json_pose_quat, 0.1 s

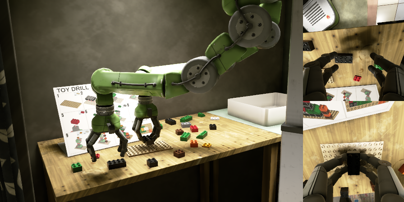R 468 60 50, 0 -1 -100, -52 -85 1, 25, tips 18 -20 146, 18 21 146, -18 21 146, -18 -21 146. L 450 300 68, 11 -7 -99, 52 85 0, 80, tips 18 48 147, 18 -47 146, -18 -47 146, -18 48 146. Base. Camera -233 901 427, 61 -77 -20, -79 -62 -4
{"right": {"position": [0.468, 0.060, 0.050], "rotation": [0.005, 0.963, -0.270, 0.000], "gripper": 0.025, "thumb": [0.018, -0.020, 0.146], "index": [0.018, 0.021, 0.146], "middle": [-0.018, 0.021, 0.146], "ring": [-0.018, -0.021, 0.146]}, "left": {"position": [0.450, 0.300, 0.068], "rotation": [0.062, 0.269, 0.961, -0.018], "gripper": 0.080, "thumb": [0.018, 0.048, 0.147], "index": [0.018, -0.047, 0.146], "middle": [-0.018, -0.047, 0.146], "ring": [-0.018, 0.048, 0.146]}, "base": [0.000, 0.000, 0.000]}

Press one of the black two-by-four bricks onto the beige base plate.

{"right": {"position": [0.469, 0.065, 0.040], "rotation": [0.000, 0.965, -0.262, 0.003], "gripper": 0.011, "thumb": [0.018, 0.002, 0.135], "index": [0.018, -0.012, 0.130], "middle": [-0.018, -0.012, 0.129], "ring": [-0.018, 0.012, 0.130]}, "left": {"index": [0.018, -0.048, 0.146], "middle": [-0.018, -0.048, 0.146]}}
